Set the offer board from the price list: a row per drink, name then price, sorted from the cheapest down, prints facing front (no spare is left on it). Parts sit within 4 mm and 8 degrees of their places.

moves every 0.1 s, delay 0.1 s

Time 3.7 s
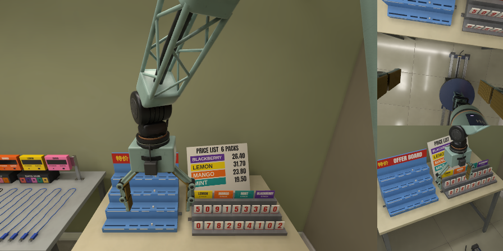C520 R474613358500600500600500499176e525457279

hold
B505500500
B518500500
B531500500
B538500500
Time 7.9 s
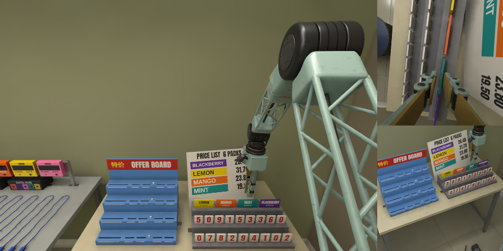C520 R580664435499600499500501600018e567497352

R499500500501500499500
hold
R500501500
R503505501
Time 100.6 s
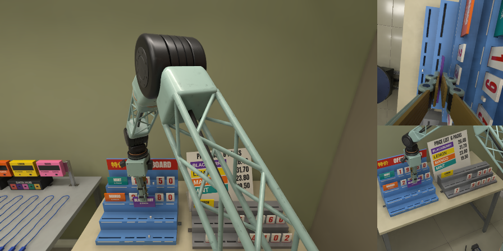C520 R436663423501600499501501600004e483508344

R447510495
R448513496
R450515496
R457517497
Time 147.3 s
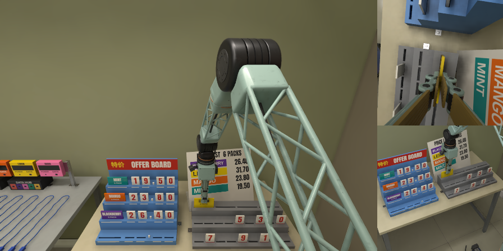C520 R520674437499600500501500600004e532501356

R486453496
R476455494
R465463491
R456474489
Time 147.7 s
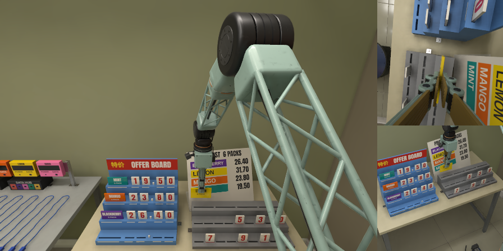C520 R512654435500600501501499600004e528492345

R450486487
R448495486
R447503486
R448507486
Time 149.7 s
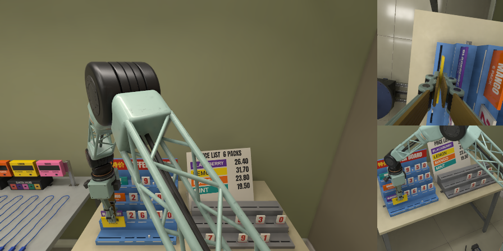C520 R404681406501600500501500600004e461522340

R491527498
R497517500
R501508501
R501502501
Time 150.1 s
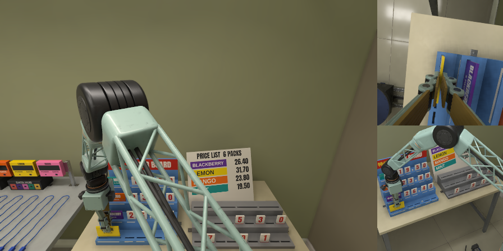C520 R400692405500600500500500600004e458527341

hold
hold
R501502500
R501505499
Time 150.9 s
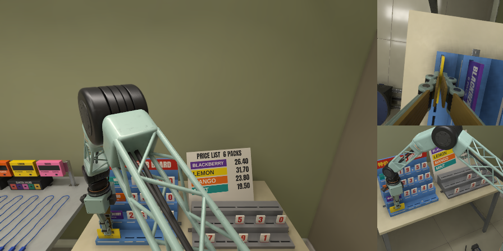C520 R400696405500600500501500600004e457529343

hold
hold
hold
R500500500500500500512
hold
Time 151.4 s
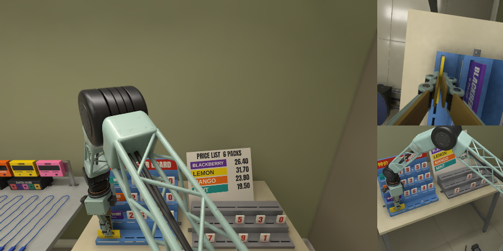C520 R400697406500600500501500600004e457530343

hold
hold
R500495500
R500487500
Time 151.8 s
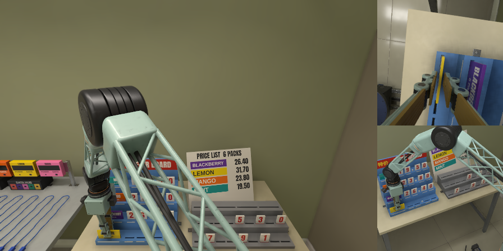C520 R400697405500600500501500600018e457529343

R503474500
R509462500
R520458501
R533463503
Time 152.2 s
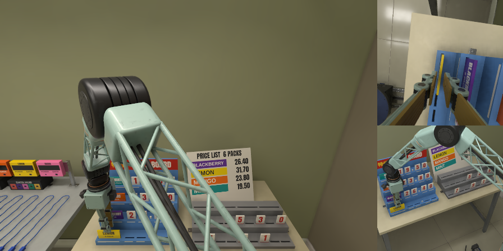C520 R403684406499600501501499600018e463518339

R543474504
R549482504
R553489504
R555494504
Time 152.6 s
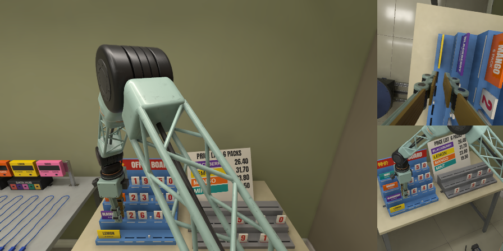C520 R422673407498600501501499600018e477506338

R555498504499500498500
R554500505
R554500505
R555499504
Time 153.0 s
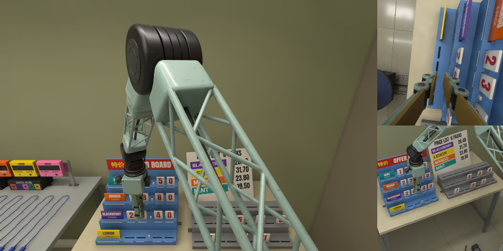C520 R446672409498600500501500600018e491500340

R555500504
R555500505
R554499505
R554500504
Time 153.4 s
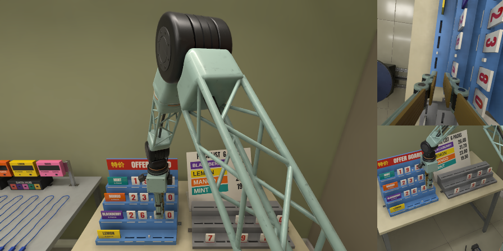C520 R471672410498600500501500600018e505496342

R554500504
R554500504
R555500504500500498506
R554500505
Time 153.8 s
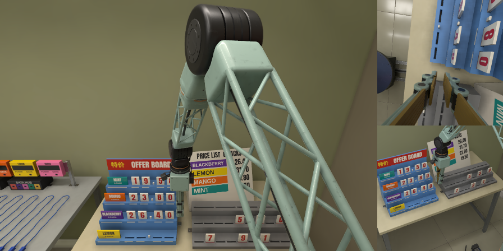C520 R495671412498600500500500600018e519493344

R554500504
R554501504
R555501505
R554501505
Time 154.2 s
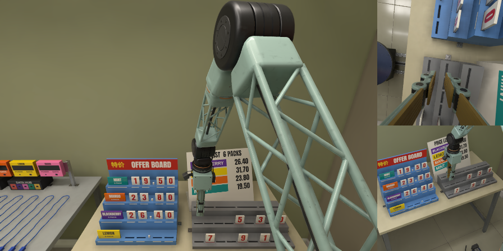C520 R519672414498600500500500600024e534491345

R554502504
R554502504
R554503505
R555503505
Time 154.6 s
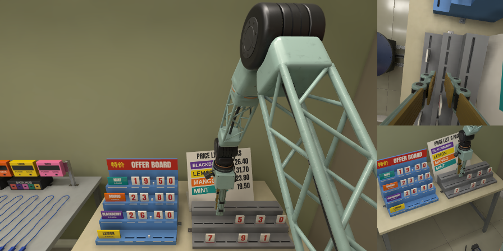C520 R543672415498600500500500600024e548491347

R554504505
R554505505
R554507505
R554509504
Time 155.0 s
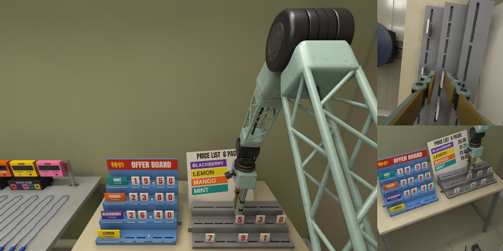C520 R567674417498600500500500600024e563494349

R551512504
R547516504
R537520504
R523523503
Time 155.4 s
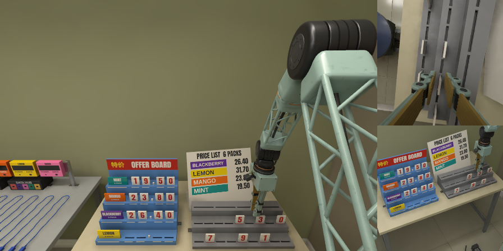C520 R589680418498600500500500600024e576500353

R511522501
R503519501
R500512500
R499506500
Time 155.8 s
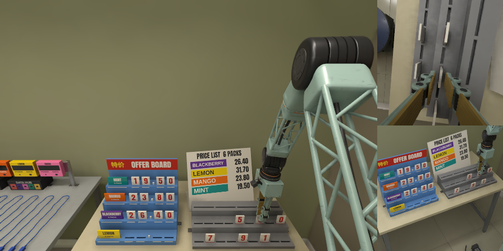C520 R593689419499600500501500600024e579505357

hold
hold
hold
R500500500500500500476
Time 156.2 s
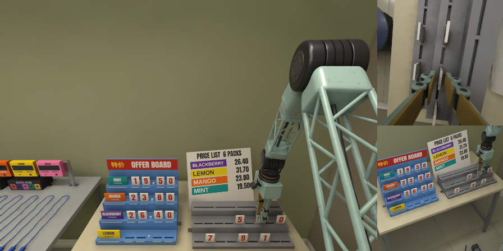C520 R593689419500600500500500600024e578505357

hold
hold
hold
hold
hold
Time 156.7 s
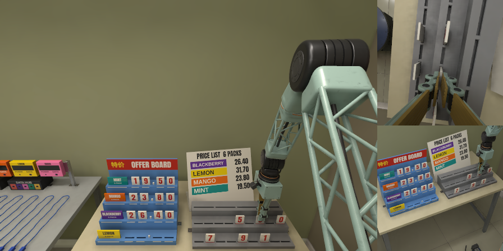C520 R593689419500600500500500600005e578505357

hold
hold
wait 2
R500492500
R499482500
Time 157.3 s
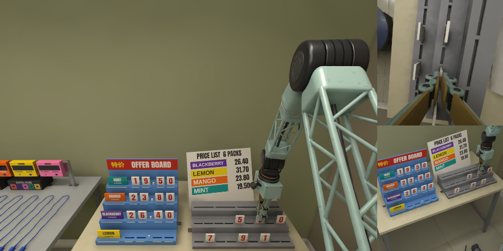C520 R593688419500600500500500600004e578504356

R495470500
R488463499
R474463497
R461470497
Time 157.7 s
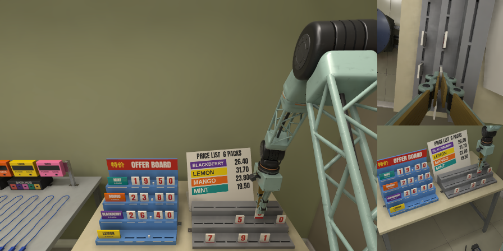C520 R587673418500600501501499600004e572494348

R452482496
R447491495
R445497496
R445501496
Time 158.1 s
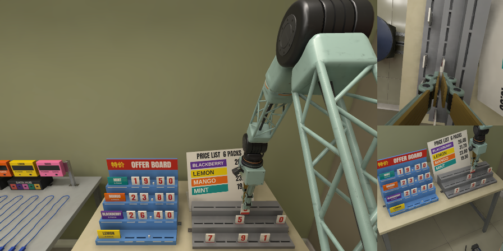C520 R564668417502600501500499600004e558489344

R445505495
R444507495
R444507495
R444507495
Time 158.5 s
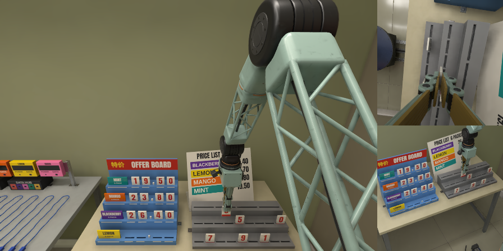C520 R540670415502600500500500600004e543490345

R445506495
R445506495
R445507495
R444507496
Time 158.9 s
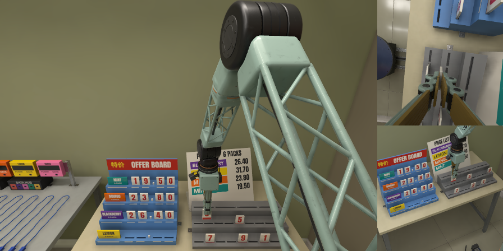C520 R515673412502600500500500600004e528492345

R445507496
R445507495
R445508495
R444508495
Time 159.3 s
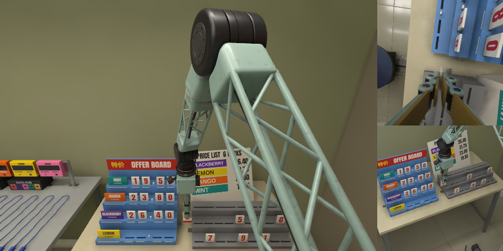C520 R491675411502600500500500600004e513495345

R444508495
R445508496
R444509496
R444509496
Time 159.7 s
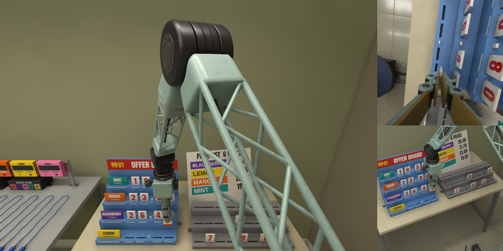C520 R467679409502600500501500600004e497501344

R445510495
R446511495
R446512496
R447513496
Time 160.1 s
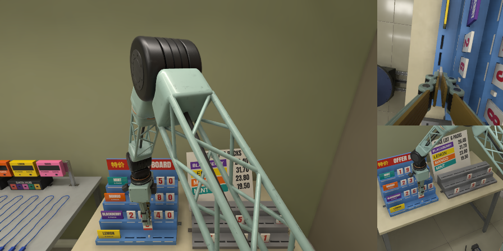C520 R442683407502600500500500600004e482508343

R453515497
R462516498
R476516499
R489513499
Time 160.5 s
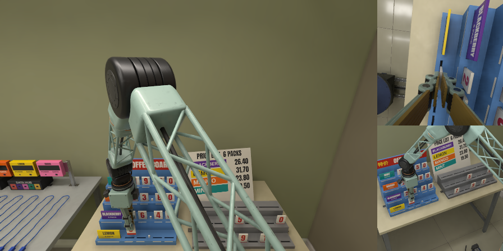C520 R426690405502600500500500600004e472516343

R497508500
hold
hold
hold
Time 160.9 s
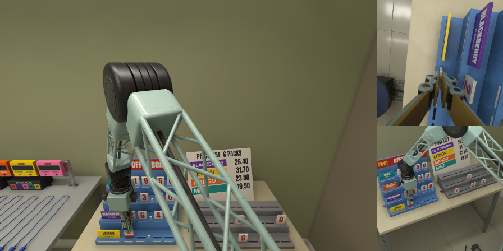C520 R425692405500600500500500600004e471517344

R500503501
R500506501
R500509501
R500510500
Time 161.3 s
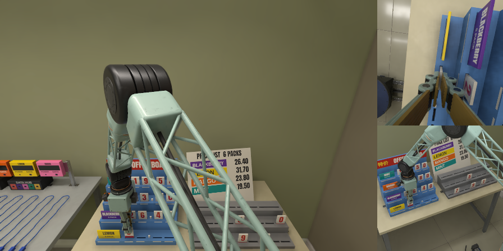C520 R425694405500600500500500600004e470519345

R500509500
R500508500
hold
hold
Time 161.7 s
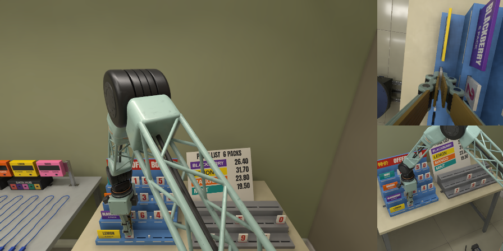C520 R425697405500600500500500600004e470521346

hold
R500500500500500500512
hold
hold
hold
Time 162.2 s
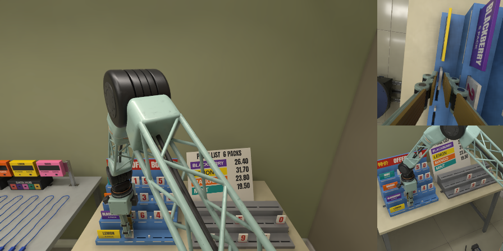C520 R425697405500600500500500600018e470521346

R500495500
R500487500
R502476500
R506466500
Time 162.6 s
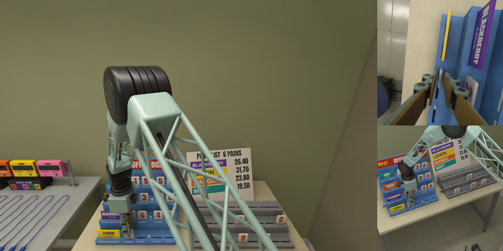C520 R425691405500600500500500600018e471517344

R516464500
R531472499
R543485499
R551494499
